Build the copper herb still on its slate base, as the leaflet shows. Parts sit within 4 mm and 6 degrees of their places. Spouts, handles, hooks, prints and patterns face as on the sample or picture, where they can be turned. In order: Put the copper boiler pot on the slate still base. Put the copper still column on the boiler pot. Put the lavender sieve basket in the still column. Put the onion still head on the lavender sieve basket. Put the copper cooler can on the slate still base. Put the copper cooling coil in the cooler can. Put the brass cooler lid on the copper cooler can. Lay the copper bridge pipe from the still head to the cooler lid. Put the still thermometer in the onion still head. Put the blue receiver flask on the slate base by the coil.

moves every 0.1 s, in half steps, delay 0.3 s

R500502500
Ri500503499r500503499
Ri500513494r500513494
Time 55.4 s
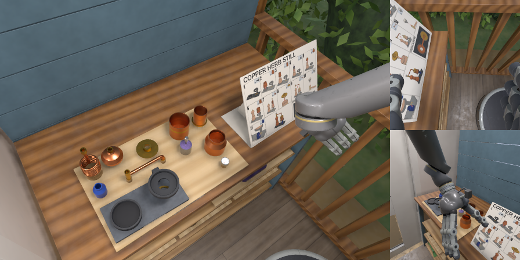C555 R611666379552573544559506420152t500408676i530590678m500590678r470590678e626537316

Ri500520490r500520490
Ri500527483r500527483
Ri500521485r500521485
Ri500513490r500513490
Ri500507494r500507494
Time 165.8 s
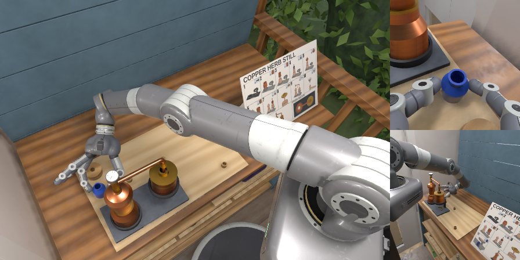C555 R436723347495553416401490499039t500467676i530624657m500529678r470624658e504631357

R504478504500502500500i500492506r500492506
R511464513500508500500i500492505r500492505
R522454522500516500500i500492505r500492505
R533450526500520500500i500492505r500492505e504388527
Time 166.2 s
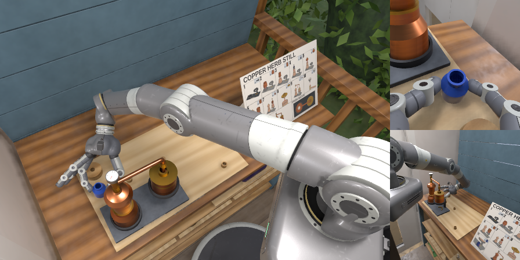C555 R436722348495553416401490499036t500469675i530614665m500528677r470614666e503626358

R543444532500524500500i500492505r500492505e517386530
R550440538500526500500i500492504r500493504e530386530
R560434544500530500500i500492504r500496502
R567434545499530498500
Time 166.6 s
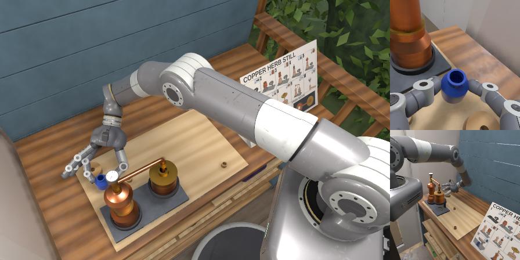C555 R441711352484553417401489512036t500469675i530605671m500528677r470604672e505602364

R575440543499530498500i500496502r500498501
R580446540499528498500
R588454539497528499500
R595464533498528501500
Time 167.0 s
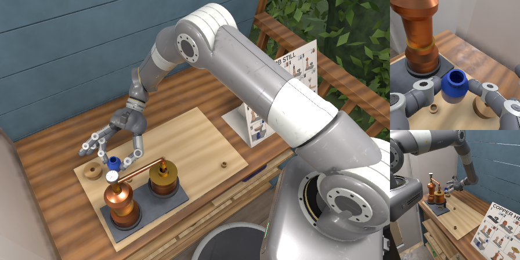C555 R454697362465554423407489535036t500469675i530596676m500528677r470599675e516578370

R598476523498530501500e560442513
R604490511499532498500e557452512
R605506499499534498500e559466515
R603520487500534500500e558482523
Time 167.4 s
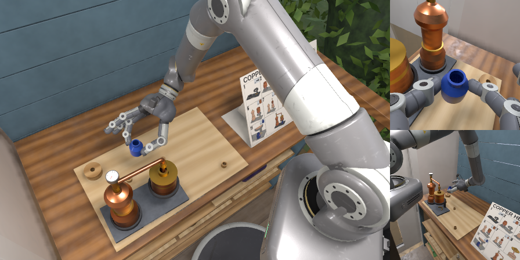C555 R473687370448553433417489555036t500469675i530595676m500528677r470597676e530563374

R600532477498536501500e556496528
R591540468497536499500
R580550458499534498500
R567556451499534498500
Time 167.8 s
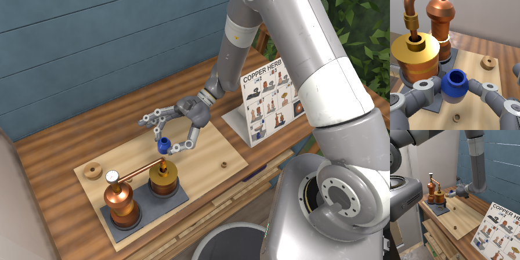C555 R496689370432553449435489575036t500469675i530595676m500528677r470597676e543558378

R549562442499536498500
R530568434500536500500
R510570430500534500500
R494568429501530497500
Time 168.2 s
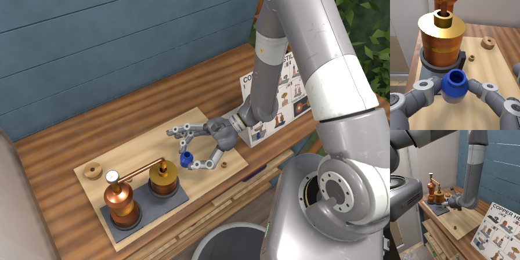C555 R512700361421553469458490590036t500469675i530595676m500528677r470597676e554568388

R483554444501522497500
R480536463500512500500
R482520482500506500500
hold
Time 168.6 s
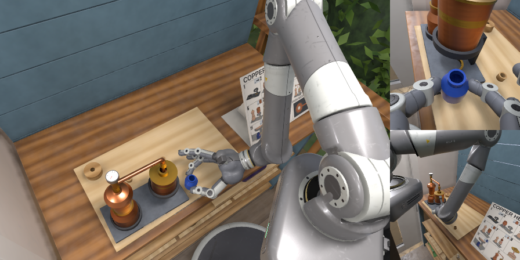C555 R513714346416553489481490598036t500469675i530595676m500528677r470597676e560591396

hold
hold
hold
R487504497
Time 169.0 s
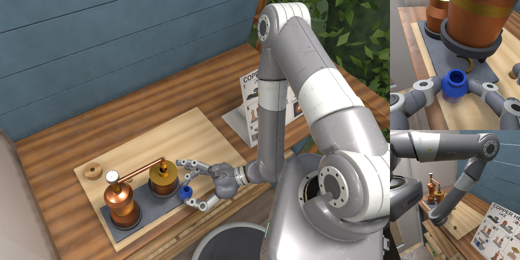C555 R510718343416553493486490598036t500469675i530595676m500528677r470597676e559596396

R472508494
R462510495499500498500
R458508496
R458506496
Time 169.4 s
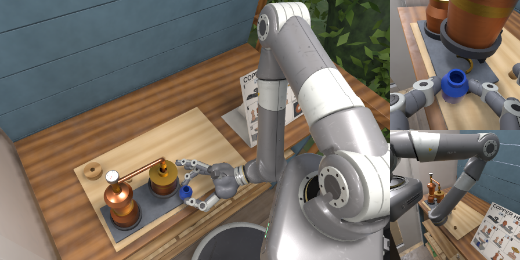C555 R508718342416553493486490598036t500469675i530595676m500528677r470597676e556596395

R462504496
R467502501
R472502507
R478502509
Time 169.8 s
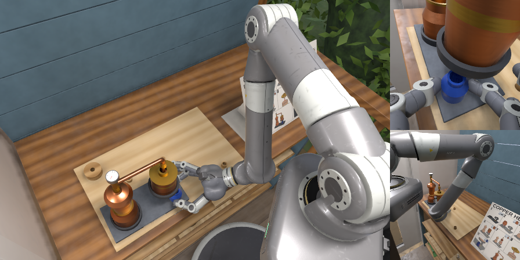C555 R499720342416554493485490598036t500469675i530595676m500528677r470597676e548596393

R481504512
R487504509
R492504506
R497504504
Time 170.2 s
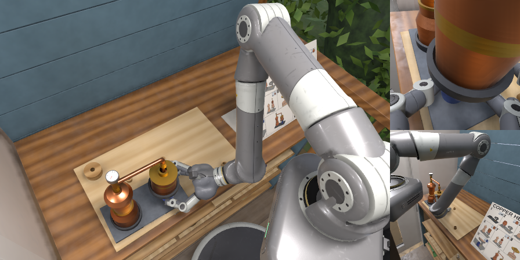C555 R493720343416554493486490598036t500469675i530595676m500528677r470597676e544594391

R499504503
hold
hold
Rt500514496m500479494
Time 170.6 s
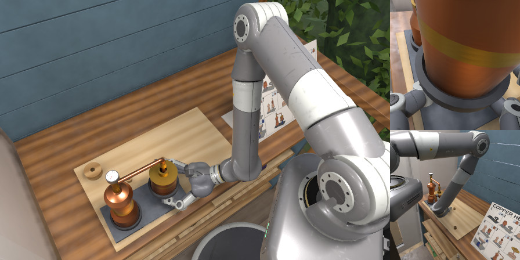C555 R492720344416554493485490598036t500469675i530595676m500528677r470597676e544594391

Rt500505499m500493499
Rt500499500m500501500
Rt500498500m500501499
Rt500496500m500502499
Rt500496500m500503500
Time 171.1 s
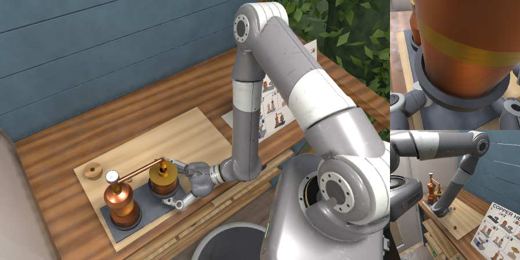C555 R492720344416554493485491598038t500469675i530595676m500530678r470597676e544594391

Rt500494500i500515492m500506500r500513492
Ri500517491r500517490
Ri500517490m500503501r500516490
Ri500516489m500501501r500515489
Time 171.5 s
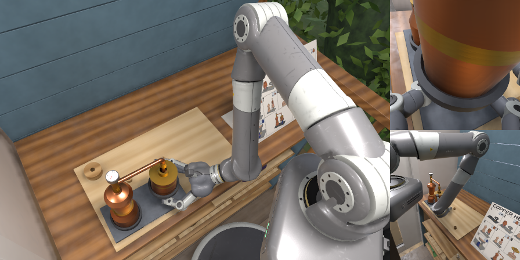C555 R492720344416554493486490598045t500464675i530595676m500533677r470598675e544594391

R502500499i500513490r500511491
R513494500
R528486502i500503497r500504496
R540476505i500503497
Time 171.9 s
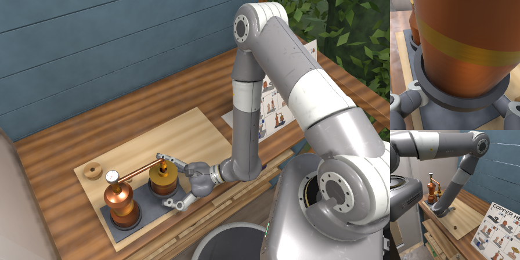C555 R492720344416554493486490598053t500461675i530619662m500537678r470619662e544594391

R549470505498500501500i500504496e546472511
R553470503e550472511
R555472506
R560482513i500503497
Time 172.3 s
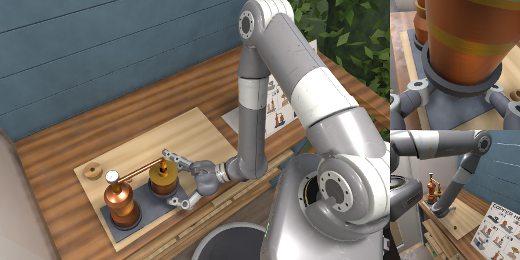C555 R499716345416554493486490598053t500461675i530621660m500537678r470624657e550589393

R565492519
R570498523
R569502526i500503497
R555504522
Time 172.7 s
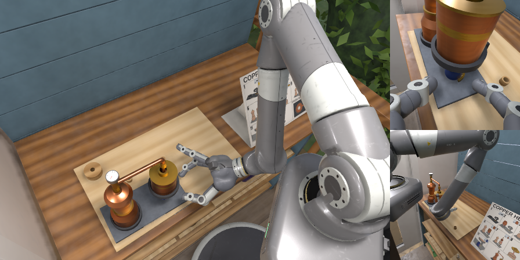C555 R511710347416554493486491599053t500461675i530621661m500537678r470624657e561585395

R538502514
R520502508i500503497
hold
Ri500503497
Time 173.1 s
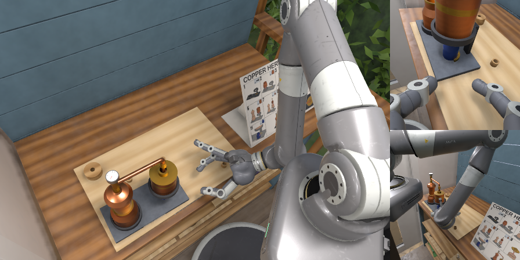C555 R525710352416554493486491599053t500461675i530619662m500537678r470624657e570584396

Ri500507494
hold
R502502499i500507493
Ri500503497
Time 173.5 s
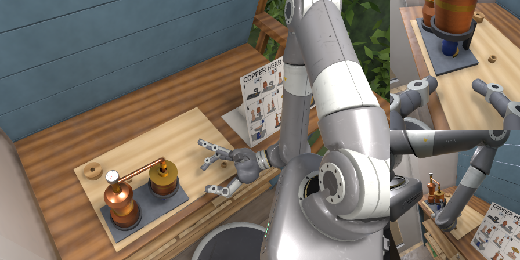C555 R526710353416554493486491599053t500461675i530618662m500537678r470624657e571583396

R500502500i500502498
Ri500502498
Ri500504496
hold
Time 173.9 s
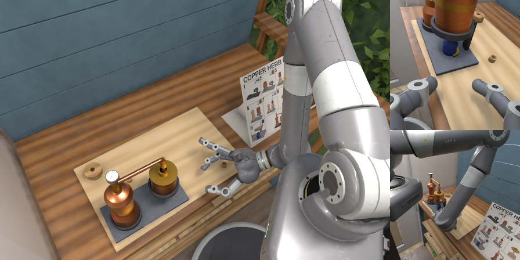C555 R527710352416554493486491599053t500461675i530622659m500537678r470624657e571584396

hold
hold
hold
hold
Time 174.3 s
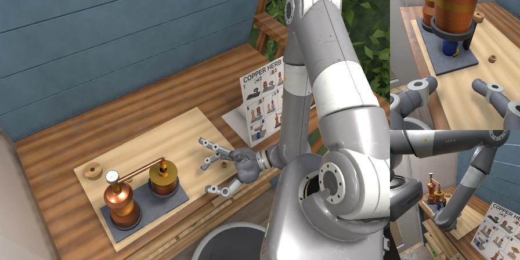C555 R526710353416554493486491599053t500461675i530622660m500537678r470624657e571583396

hold
hold
hold
hold
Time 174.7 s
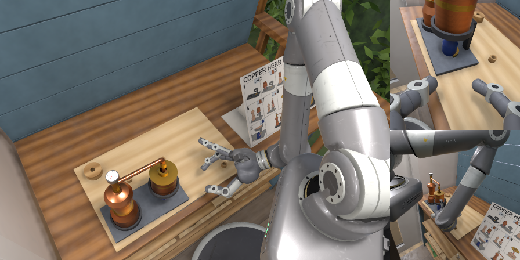C555 R526710353416554493486491599053t500461675i530622660m500537678r470624657e571583396

done
